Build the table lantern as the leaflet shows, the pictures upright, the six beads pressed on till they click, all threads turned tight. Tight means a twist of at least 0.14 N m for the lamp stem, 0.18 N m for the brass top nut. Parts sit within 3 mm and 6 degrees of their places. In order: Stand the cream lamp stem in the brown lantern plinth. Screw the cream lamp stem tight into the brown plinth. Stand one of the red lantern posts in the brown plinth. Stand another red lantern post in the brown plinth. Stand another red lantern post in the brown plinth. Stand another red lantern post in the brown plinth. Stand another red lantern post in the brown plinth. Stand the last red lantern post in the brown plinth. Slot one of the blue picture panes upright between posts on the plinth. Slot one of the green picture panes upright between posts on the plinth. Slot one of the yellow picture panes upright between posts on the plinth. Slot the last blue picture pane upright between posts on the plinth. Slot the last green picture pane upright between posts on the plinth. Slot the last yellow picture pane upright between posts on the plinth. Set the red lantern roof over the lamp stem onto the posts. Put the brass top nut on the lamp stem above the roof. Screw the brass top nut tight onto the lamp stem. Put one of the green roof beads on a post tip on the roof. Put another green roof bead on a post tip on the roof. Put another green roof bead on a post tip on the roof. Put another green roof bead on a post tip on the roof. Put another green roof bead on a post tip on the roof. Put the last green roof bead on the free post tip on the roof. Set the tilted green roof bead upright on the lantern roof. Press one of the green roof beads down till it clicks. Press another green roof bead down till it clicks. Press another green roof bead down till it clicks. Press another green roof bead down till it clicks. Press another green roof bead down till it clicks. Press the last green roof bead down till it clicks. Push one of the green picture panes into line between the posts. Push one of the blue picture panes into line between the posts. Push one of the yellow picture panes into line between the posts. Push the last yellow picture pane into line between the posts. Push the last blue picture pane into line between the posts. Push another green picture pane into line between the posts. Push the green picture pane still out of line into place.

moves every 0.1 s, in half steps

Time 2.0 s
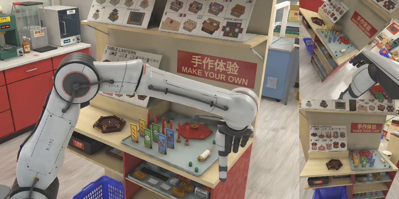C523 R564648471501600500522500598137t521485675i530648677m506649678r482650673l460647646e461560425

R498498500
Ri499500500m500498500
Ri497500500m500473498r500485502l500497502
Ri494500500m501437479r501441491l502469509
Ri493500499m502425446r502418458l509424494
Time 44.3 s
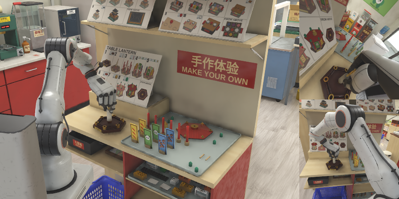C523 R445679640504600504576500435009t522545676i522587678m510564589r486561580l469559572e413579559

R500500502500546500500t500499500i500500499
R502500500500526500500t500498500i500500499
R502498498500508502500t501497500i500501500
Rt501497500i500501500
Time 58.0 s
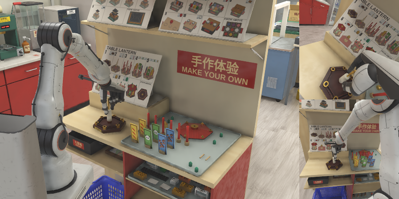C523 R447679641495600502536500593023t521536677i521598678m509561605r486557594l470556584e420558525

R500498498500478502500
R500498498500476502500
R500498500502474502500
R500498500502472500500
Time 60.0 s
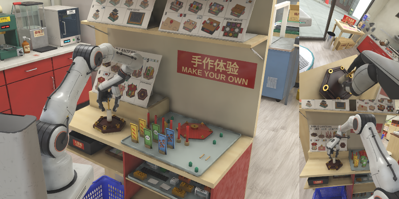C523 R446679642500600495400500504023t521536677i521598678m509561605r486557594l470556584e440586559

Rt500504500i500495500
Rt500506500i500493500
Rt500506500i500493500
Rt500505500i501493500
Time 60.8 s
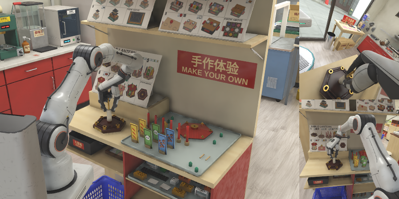C523 R446679642500600494400500504010t522543677i522587679m509562606r486557594l470556584e440586559

Rt500511497i501489496m500499495r500500496l500500496
Rt501512496i502488496r500500496l501500496
Rt501512497m500500495r500500496l501501496
Rm500500495r500500496l501501496
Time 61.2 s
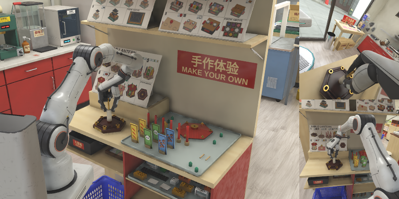C523 R446679642500600494400500504008t521544677i522586678m509562599r486557588l470556579e440586559

Rt501511497m500500496r500501496
Rm500500496r500501496l500501497
Rm500500496r500501496l500501497
R500498498500502500500m500500496r499501496l500501497
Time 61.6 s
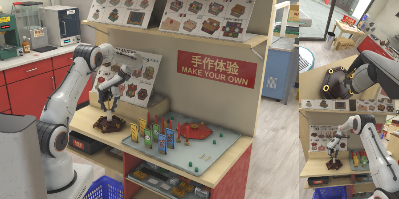C523 R446679642500600494400500504008t521544676i522586678m510562594r486558583l470558575e440586559

R500498498500514500500m500500496r499501497l500501497
R502498498500532500500
R502498498500552500500m500502498r500502498l500501499
R503498496502566498500
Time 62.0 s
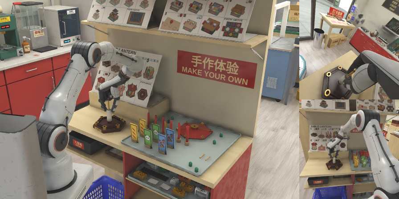C523 R446679642498600494406500534009t521544676i522586678m510563590r486559580l469559572e440581554

R503498496502574498500
R503498496502580498500m500501499r499502499
R503498496502582498500
R503498494502582498500
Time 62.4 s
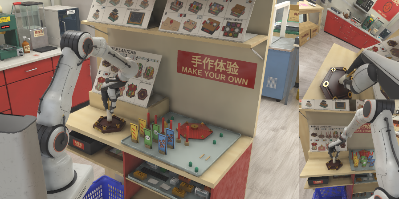C523 R447679642495600496442500581010t521544676i522586678m510564589r485561579l469559572e435569541

R501498494502580498500
R501498494501574496500
R501498494501562496500
R501498496503550496500
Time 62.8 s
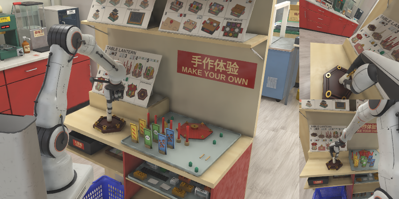C523 R447679642493600499490500599010t521544676i522586678m510564589r485561579l469559572e427561530

R499498496501542496500
R499498494498534498500
R501500496500530498500
R501500496500530498500
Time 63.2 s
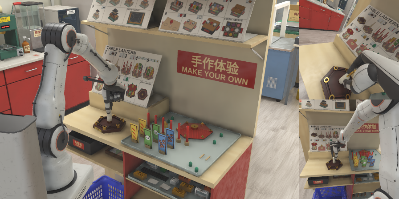C523 R447679641494600501517500599010t521544676i522586678m510564589r485561579l469559572e423559526

R499500496498528498500
R501500496498524498500
R501500496500524498500
R501500496500524498500
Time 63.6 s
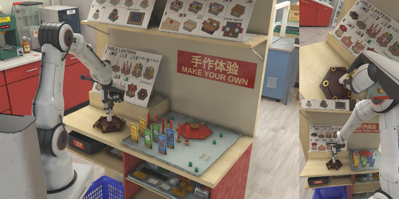C523 R447679641495600502535500594010t521544676i522586678m510564589r485561579l469559572e421558525

R501500496498524500500
R501500496498526500500
R501500496500528498500
R501500494500532498500
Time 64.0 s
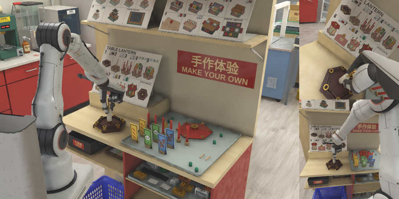C523 R447679641495600504553500585010t521544676i522586678m510564589r485561579l469559572e419558525

R501500496498538500500
R501500496498548500500
R499498496498560498500
R499498496498572498500
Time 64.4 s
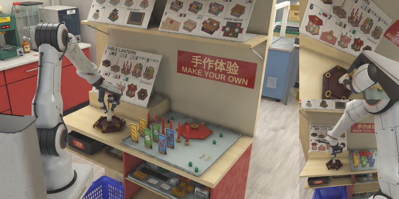C523 R447679641496600505582500557010t521544676i522586678m510564589r485561579l469559572e416559528

R499498496498576498500
R499498496498576498500
R498498498498572498500
R498498498498568500500
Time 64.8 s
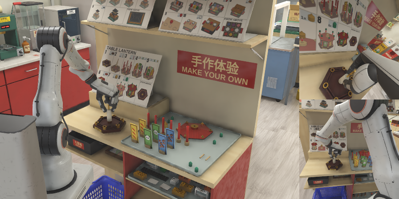C523 R446679641500600507600500504010t521544676i522585678m510564589r485561579l469559572e413564538

R498498498498568500500t503512497i501490497
R496498497498570500500
R496498497498570502500
R498498500498570502500
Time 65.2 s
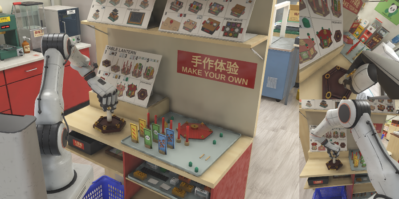C523 R446679640503600506588500453010t522544677i522585678m510564589r485561579l469559572e412573551

R498498500498570502500t502511498i501492498
R498498500500560502500t501505499i501497499
R500498500500548502500t500499500i500500499
R500500500500530502500i500501500
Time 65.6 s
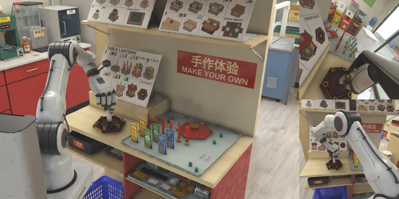C523 R446679641506600504562500421012t521542677i522587678m510564589r485561579l469559572e414583562

Rt501498500
R498498498t501498500i500502500
Rt500495500i499504500m500500501r500500501l500500501
Rt500493500i499510500m499501505r500499502l500499502
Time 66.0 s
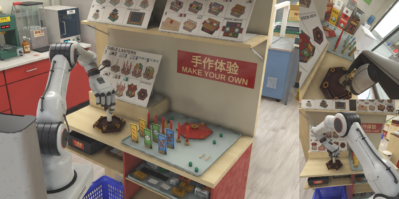C523 R446679641505600504560500420018t521539677i522591678m510564590r485561580l468559573e415585563

Rt500496500i499508500m499499507r500497508l501497507
Ri500504500m500498511r500498505l501498505
R500498498500498500500m500499506r501496506l501498507
R503498496500486500500m500500503r501497505l501499506
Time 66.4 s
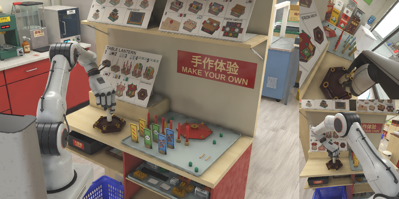C523 R446679641505600504562500421023t521536677i521598678m509563600r486556588l469556581e415585563

R503498496500468500500m500500503l501498504
R503498496500448500500r500500503l501500502
R503498496500434500500m500500503r499501502
R503496496500422500500m499500503
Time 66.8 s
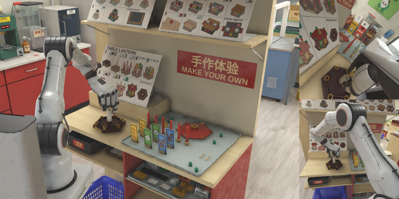C523 R446680641503600504589500454023t521536677i522598678m509562603r486556592l470556584e413577556

R503496496502414500500r500501502
R503496496502412500500
R503496496502412500500m500500501r500501501
R502498498502412502500
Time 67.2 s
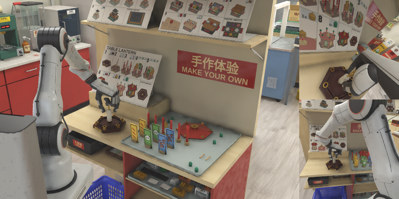C523 R446680641499600505598500519023t521536677i522598678m509562605r486557594l470556584e413565539

R502498498502412502500
R502496498502416500500
R502496498504424501500
R502496498504438503500
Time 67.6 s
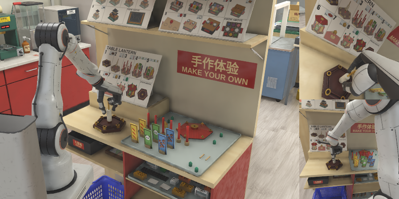C523 R446680641496600503569500572023t521536677i522598678m509562605r486557594l470556584e417559528

R502496498502454502500
R502496498502462502500
R504496499502468502500
R504496499504474501500
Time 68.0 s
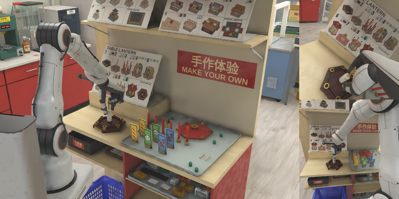C523 R447679641496600502546501589023t521536677i522598678m509562605r486557594l470556584e419558525

R502498498502476502500
R500498498502478502500
R500498500502478502500
R500498498500478502500
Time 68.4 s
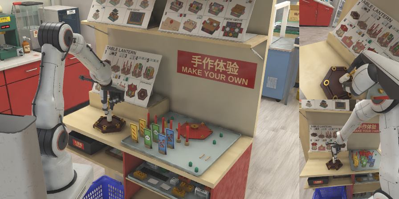C523 R447680641495600501530500595023t521536677i522598678m509562605r486557594l470556584e421558525

R502498500500476500500
R500498500502474500500
R500498500502474502500
R500496500502468502500
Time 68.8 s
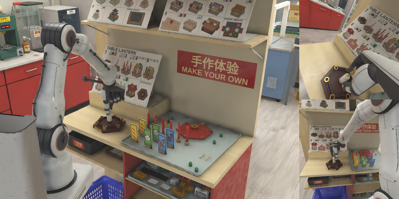C523 R447680641495600500511500599023t521536677i522598678m509562605r486557594l470556584e423559526

R500498500500462502500
R500498500502454502500
R500496500502444502500
R500496500502438502500
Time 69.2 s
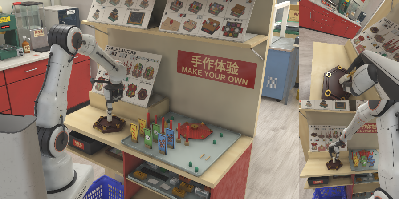C523 R447679642495600499473500596023t521536677i522598678m509562605r486557594l470556584e428561530

R500498500500428502500
R498500500500416502500
R500500498500412502500
R500500498497410504500
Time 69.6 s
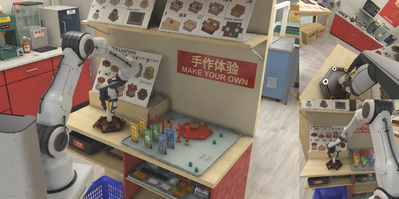C523 R446679642498600497421500562023t521536677i522598678m509562605r486557594l470556584e436570542

R498500498497414504500
R498502498498418502500
R499502496496434501500
R499500496496454501500
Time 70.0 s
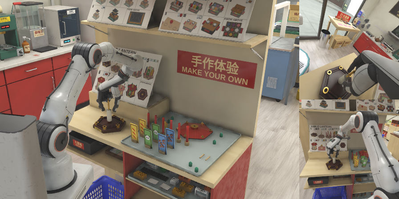C523 R446679642499600496401499510023t521536677i522598678m509562605r486557594l470556584e440583556

R501500496496476499500
hold
hold
R500498498498500500500t500503500i500496500
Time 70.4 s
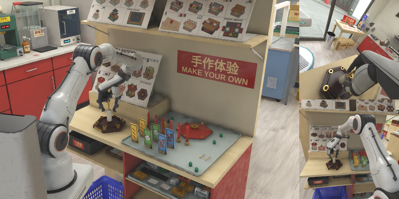C523 R446679642500600495400500504023t521536677i522598678m509562605r486557594l470556584e440586559

Rt500505500i500494500
Rt500505500i500494500
Rt500505500i500494500
Rt500504500i500493500
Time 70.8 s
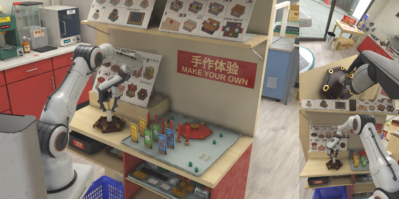C523 R446679642500600494400500504013t522542677i522590679m509562605r486557594l470556584e440586559

Rt500504500i500493500
Rt500501500i501493500
Rt500503499i501495498
Rt500508498i501492497m500500497r500500497l500500498
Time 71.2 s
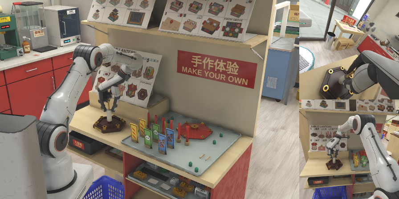C523 R446679642500600494400500504010t522543677i522586679m509562605r486557594l470556584e440586559

Rt501512497i502489496m500499495r500500496l501500496
Rm500500495r500500496l501501496
Rt501512497i502488496m500500495r500500496l501501496
Rm500500496r500500496l501501497
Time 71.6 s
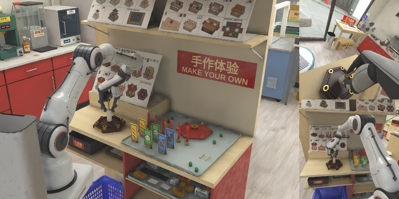C523 R446679642500600494400500504009t522544677i523586678m509562599r486557588l470557579e440586559

Rm500500496r500501496l500501497
Rm500500496r500501496l500501497
R501498496500502500500m500500496r499501496l500501497
R501498496500514500500m500500496r499501496l500501497
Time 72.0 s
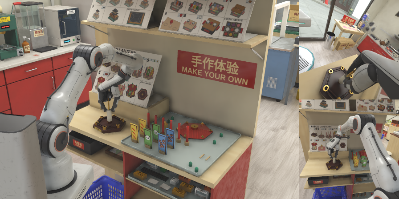C523 R446679642500600494400500506009t521545676i523586678m509562594r486558583l470558575e440586559

R500498498500530500500m500500496l500501497
R502498498500548500500m500501496r500502498
R503498496502564500500
R503498496502576498500
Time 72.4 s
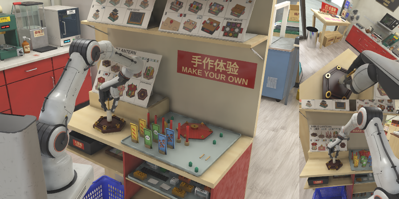C523 R446679642497600494411500545009t520545676i523586678m509563589r486560580l469559572e439578551

R503498496502582498500t503511497i501488497m500501499r499502499
R503498494502582498500
R501498494502582498500
R501500494502580498500
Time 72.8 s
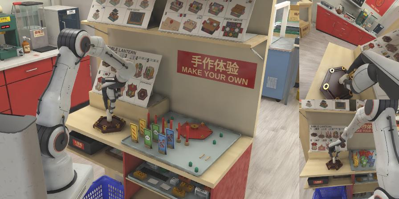C523 R447679642494600496453500588010t521544676i522586678m509564588r485561580l469559572e433566538

R501500494502578498500
R499500494501564496500
R499500496501550496500
R499500496500542498500
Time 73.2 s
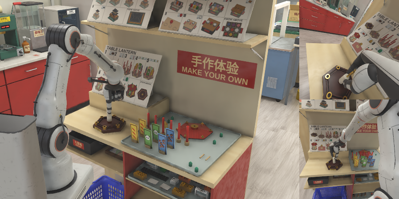C523 R447679642493600500497500600010t521544676i522586678m509564588r485561580l469559572e426560529

R499500494500538498500
R499500496498532498500
R499500496498530498500
R499500496500528498500
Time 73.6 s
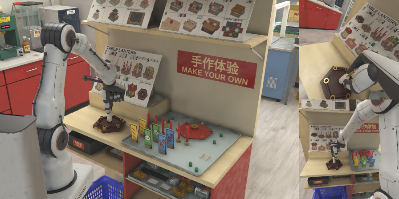C523 R447679641494600501521500598010t521544676i522586678m509564588r485561580l469559572e423559526

R499500496500526498500
R499502496498524498500
R499502496498524498500
R499500496498524498500
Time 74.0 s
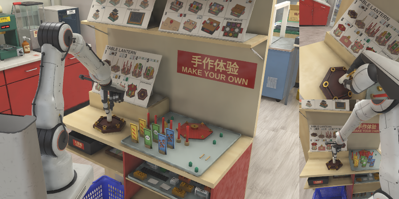C523 R447679641495600502539500592010t521544676i522586678m509564588r485561580l469559572e421558525

R499500496498524500500
R499502496500526500500
R499502496500532498500
R499500496498538498500
